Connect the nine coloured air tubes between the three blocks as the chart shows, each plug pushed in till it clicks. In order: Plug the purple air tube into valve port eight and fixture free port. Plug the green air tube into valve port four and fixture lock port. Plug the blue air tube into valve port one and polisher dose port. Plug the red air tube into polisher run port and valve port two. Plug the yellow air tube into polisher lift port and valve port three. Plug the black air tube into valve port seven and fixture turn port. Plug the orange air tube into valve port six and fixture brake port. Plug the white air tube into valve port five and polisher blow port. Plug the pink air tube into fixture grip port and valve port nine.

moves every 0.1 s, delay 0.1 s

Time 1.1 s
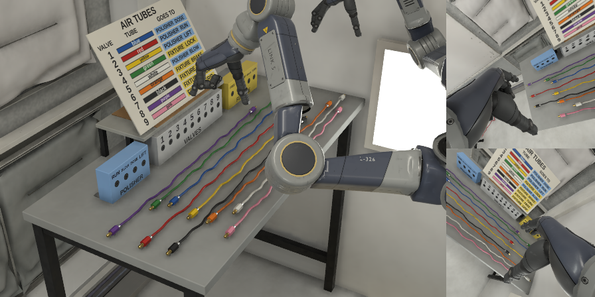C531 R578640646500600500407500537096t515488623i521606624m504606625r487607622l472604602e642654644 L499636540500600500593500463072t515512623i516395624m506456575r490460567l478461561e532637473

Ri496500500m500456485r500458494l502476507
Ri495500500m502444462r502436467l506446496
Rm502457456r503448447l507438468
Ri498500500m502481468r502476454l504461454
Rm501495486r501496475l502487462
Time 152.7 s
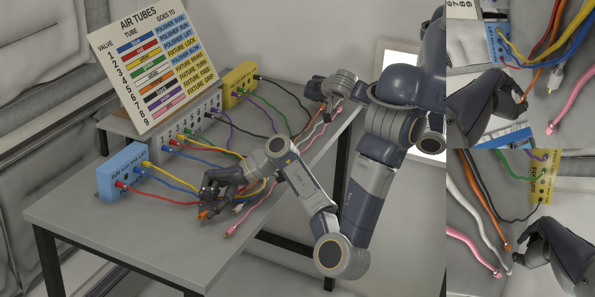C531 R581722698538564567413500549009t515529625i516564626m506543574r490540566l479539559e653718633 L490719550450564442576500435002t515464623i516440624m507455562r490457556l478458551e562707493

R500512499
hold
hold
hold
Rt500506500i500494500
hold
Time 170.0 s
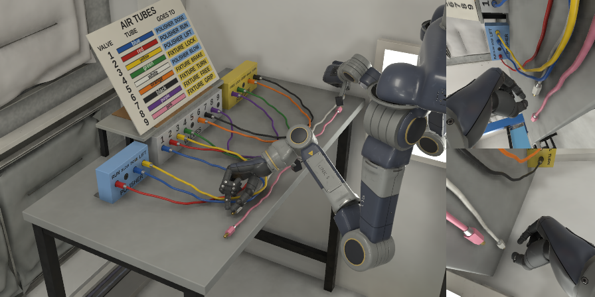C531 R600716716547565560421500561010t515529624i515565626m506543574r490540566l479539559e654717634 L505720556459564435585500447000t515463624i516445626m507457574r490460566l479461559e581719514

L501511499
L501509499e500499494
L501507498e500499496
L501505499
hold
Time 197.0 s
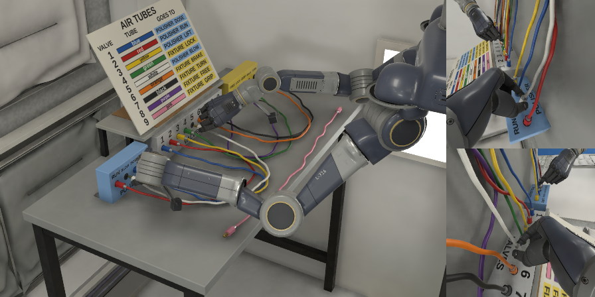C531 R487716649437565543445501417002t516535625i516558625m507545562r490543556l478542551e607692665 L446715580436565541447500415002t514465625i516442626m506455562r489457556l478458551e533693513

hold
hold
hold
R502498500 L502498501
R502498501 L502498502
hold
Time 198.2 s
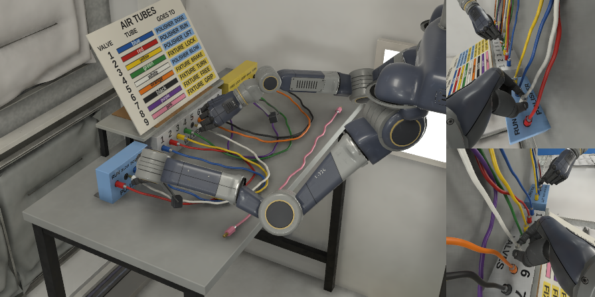C531 R487715649437565543445501417002t516535625i516558625m507545563r490543556l478542551e607691665 L446715580437568538449500414002t514465625i516442626m506455562r489457556l478458551e532692513

L500498502496495493500
L500499501497497495500
hold
hold
L502499500
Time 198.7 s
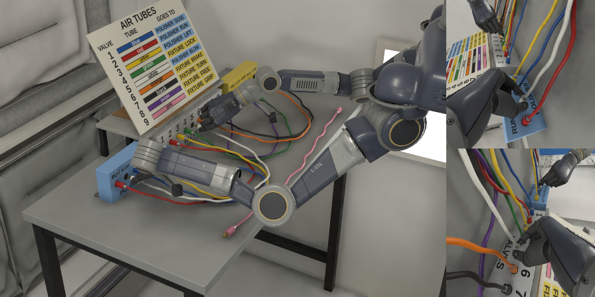C531 R487715649437565543445501417002t516535625i516558625m507545563r490543556l478542551e607691665 L445715581442575531453500412002t514465625i516442626m506455562r489457556l478458551e529688514

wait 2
R500499500499500499500
R498499501497501496500 L500499501
R497499502497501496500 L499499501
R498499502 L499499502
R498499503 L498499502
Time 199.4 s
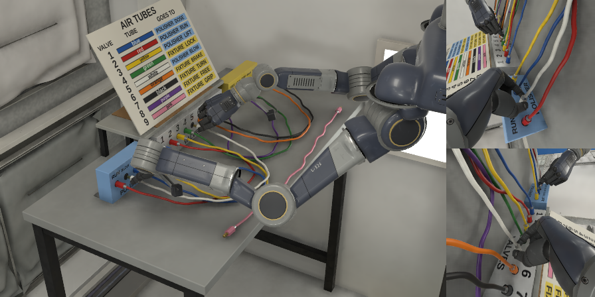C531 R486715649440569541444500417002t516535625i516558625m507545563r490543556l478542551e604689665 L445715581442575531453500412002t514465625i516442626m506455562r489457556l478458551e529688515

R497499503 L497498503
R497499502 L497498502
hold
Rt499515495
Lt502479493i504520492
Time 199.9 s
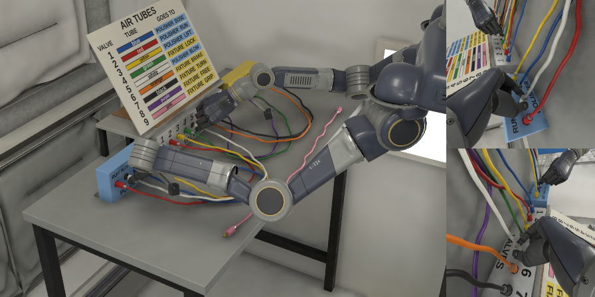C531 R484715650440569541444500417002t516535625i516558625m507545563r490543556l478542551e603688665 L443715582442575531453500412002t514465625i516442626m506455562r489457556l478458551e528686516

Lt502476491i504524490
R499499502500499500500 L500500502501499501500t502478492i503522491
R497499503t500516494i503485494 L498500503502499503500t501482493i499519492
R494498505500499500500t500519493i503482493 L495499504t503478492i502522491
R492498506t500522491i504479491 L492498505500500502500t504475490i505525489
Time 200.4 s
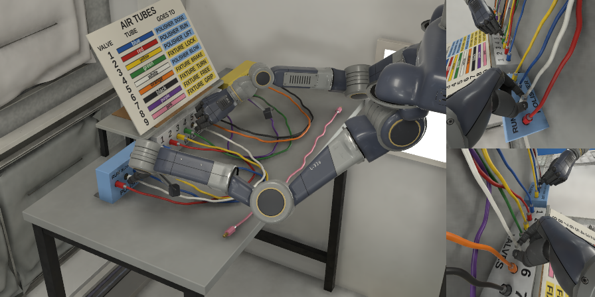C531 R484715651440569540445500417001t516535624i516558625m507545563r490543556l478542551e603688665 L443715582440574531454500411001t513465625i516442626m506455562r489457556l478458551e528687516

R491499506t500525489i504476489 L491498505t504472489i505527487
R490499507t500528488i505474488 L490499506t502469487i502530485
R491499507t500530486i504471485 L490498505t503467485i505532483
Lt503466484
R498499503i505472486 L497499501
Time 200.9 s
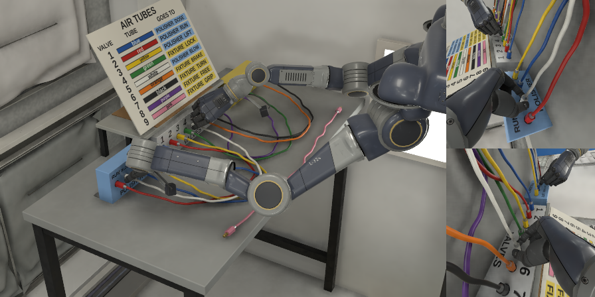C531 R481715652440569539445500416001t517536624i516558625m507545563r490543556l478542551e600686664 L441715584440574531454500411001t516465625i517443626m506455562r489457556l478458551e526684519

R502499500t500530486 L501499499
R504500499 L504500498
R504500499 L504499498
L502499500
R500499501t500522491i503478491 L500499501t503474490i504524489
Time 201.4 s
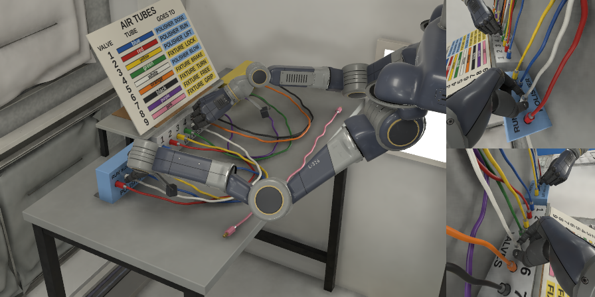C531 R482715652439569540445500416001t516536624i516558625m507545563r490543556l478542551e601687664 L441715583439573531454500411001t515465625i517443626m506455562r489457556l478458551e527686517

R499499501t499514495i502486495m500500499 L499498501t502482494i502516494
Ri500487495 Lt503479493i503519493
Rt499517494i498483493 Lt503476491i504523490
Rt502520493i502480492 Lt503473489i504526488
Rt503524490i504476489m500500501 L500499501t503470487i504530485
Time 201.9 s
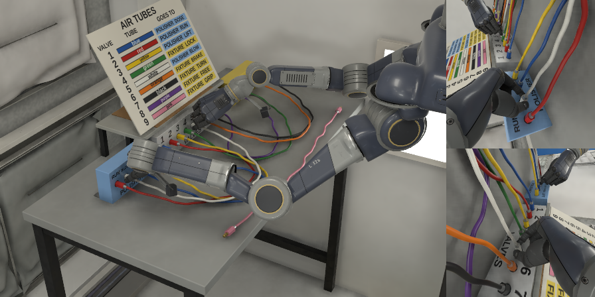C531 R482715652440569540445500416001t514536624i516559625m507545562r490543556l478542551e601687664 L441715583439573531454500411001t516465625i517442626m506455562r489457556l478458551e527686517

Rt504528488i505473487 Lt504467485i504533483e497496497
Rt503530486i503471485 Le496492491
R500499500 Le495488489
Rt504530486 Li506532483e495487489
Le495487490
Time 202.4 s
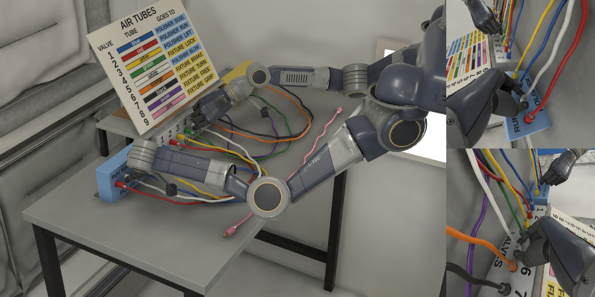C531 R482715652440569540445500416001t514536624i516558625m507545563r490543556l478542551e601687664 L441715583439573531454500411001t516465625i517443626m506455562r489457556l478458551e526683514

Le495486491
Le495485492
hold
hold
R501499500500500500500 L501499500500500500500
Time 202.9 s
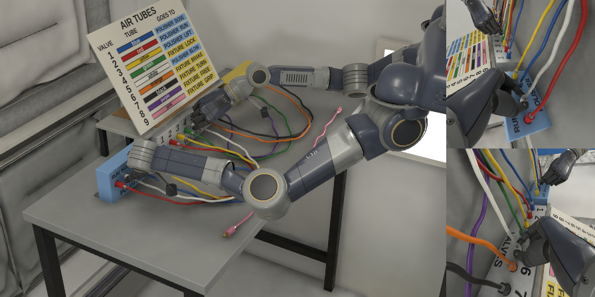C531 R482715652440569540445500416000t514536624i516558625m507545563r490543556l478542551e601687664 L441715583439573531454500411001t515465625i516443626m506455562r489457556l478458551e524677509

hold
hold
Lt506466484
Rt505529486
R501499500 L501499500
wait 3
Rt504520493i503480492 Lt504477491i504522491
Rt501505499i501495499 Lt501494499i501505499
Rt500499500i500501500 Lt500501500i500499500
Rt500498500i500502500 Lt500502500i499498500
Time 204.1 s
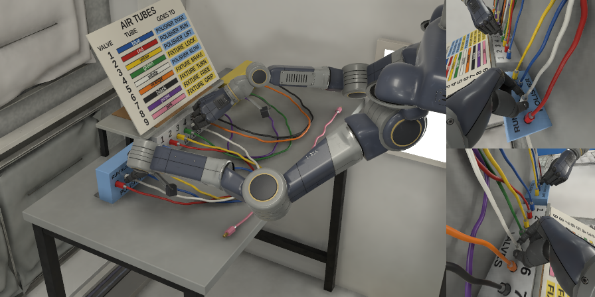C531 R482715652440569540445500416002t514535624i517559626m507545563r490543556l478542551e601687664 L441715583439573531454500411003t515466625i516441627m506455562r489457556l478458551e524677508

Rt500497499i499503499 Lt500503499i499497499
Rt500497500i499504500 Lt500505499i499496499m500500501r500501501l500500501
Rt500497500 Lt500505499i499494499m500501505r500502504l500501504
Ri500502500m500500502r500499502l500499501 Lt500503500i500496500m500501504r500501503l500501503
Rm500501504r500496504l501497503 Li500499500m500501507r500502506l501502505
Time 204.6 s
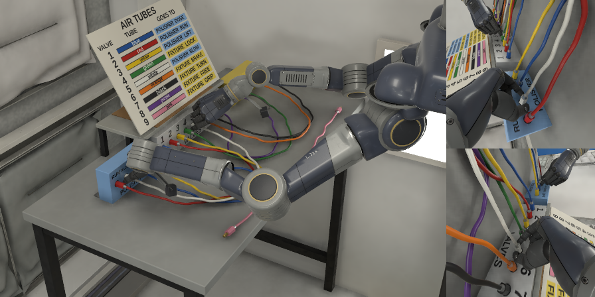C531 R482715652440569540445500416008t514531624i516564626m507545563r490543556l478542551e601687664 L441715583439573531454500411011t515471624i515436625m506456565r490458558l478459553e524677508

Rt501499500m500500505r500499505l501498505 Lt500499500m500500503r500501504l500500503
Ri499500500m500497506r500499503 Lr500500504l500500503
R501498500m499497505r500500502l500500502 L501497500m500500502r500499503l500500502
R502494499m499499504r500500502l500500502 L502494500501500500500r500500502
R506487498m499501503r500500502l500499502 L506487498r500500502l501500501
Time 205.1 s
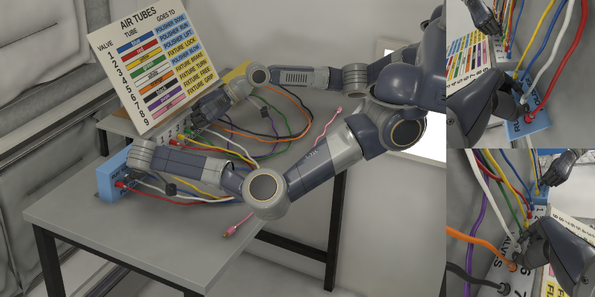C531 R482715652440569540445500416008t515530624i515564625m506542570r490541561l478539556e601687664 L441714583439573531454500411010t515471624i515435626m507456570r490459564l478460558e524677508

R511481498500501500500m500500502r500500502l501499502 L510481496500499501500m500500502l501500501
R519478500499504499500m500500502r500500502l500500502 L515478494500496501500m500500502r500501501
R526479504499509497500r500500502 L520479492500492501500m500500502
R533484510499513496500m500501501r500500502l500500501 L523484489499489501500m500500502l500501501
R538489515499517495500m500501501l501500501 L525489488499486501500e517502472
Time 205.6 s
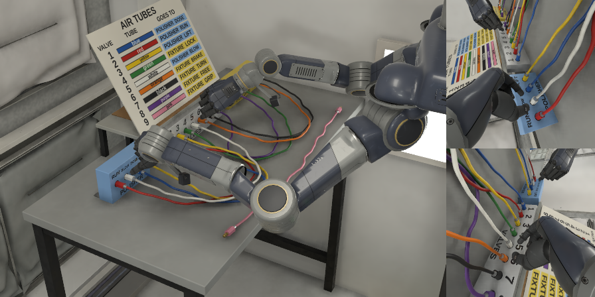C531 R491705652445571545438501422009t515530624i515564625m506543573r490541564l478539559e605687667 L447705580436572526462499408010t515471624i515436626m507457573r490460566l479460559e528678500

R541492518499518494500r500499501 L526493488500485501500e519502473
R541493518500519494500 L527495489500485501500
R542495518500519495500r500500501 L527496488500484501500
R542497518501519495500 L527497488500484501500
R542498519502519495500 L527497488499484501500
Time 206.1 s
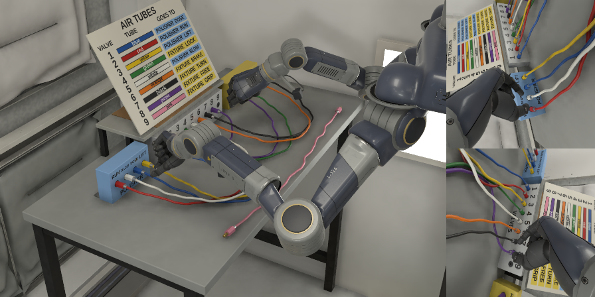C531 R514702661470576558415507447009t515530624i515564625m506544574r490540566l479539559e615692670 L461702571429570506490498401010t515471624i515436626m507457574r490460566l478461560e538680485

R542498519502519496500e514505502 L527497488499484501500
R543498519503519496500 L526498487500483501500
R543499519503519497500 L526499487500483501500
R543501519503520498500 L526499487499483501500
R543502519504520498500 L526500487499483501500
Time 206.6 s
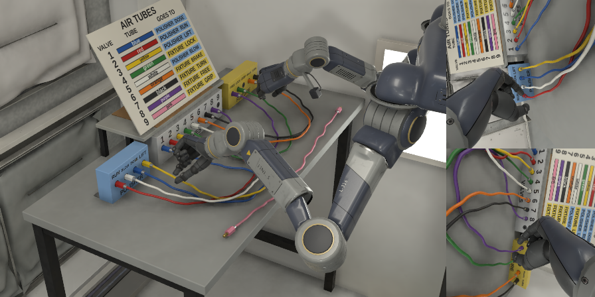C531 R541701672499574568402513485009t515530624i515564625m506544574r490540566l479539560e627698669 L476701562430569481524498403010t515471624i515436626m507457574r490460566l478461560e550691482

R542502519505519498500 L526502487499484501500
R542504519504519499500e519508497 L526503487499484501500
R542505519504519500500 L525504487499484501500
R542506520505519501500 L525505487499484501500
R542508519505518501500 L525508487498483501500
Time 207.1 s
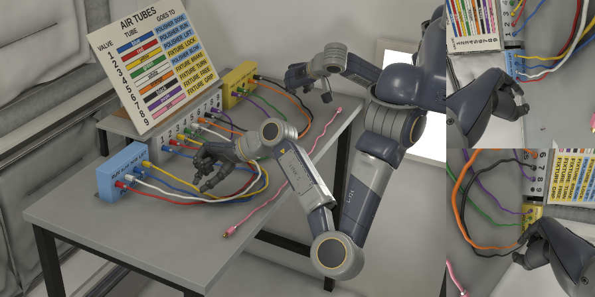C531 R563702681522569569402513518009t515530624i515564625m506544574r490540566l479539560e636702666 L488702554436567463549499413010t515471624i515436626m507457574r490460566l478461560e558700486

R541511518505518502500 L525510487498484501500e514513510
R539514518505518503500 L523514488499485501500e517511507
R537517517504517503500 L522518488499486501500e519510506
R535520516504515503500e532511474 L520521489499487501500e518508503
R530520513504513504500e529507477 L517520490499488501500
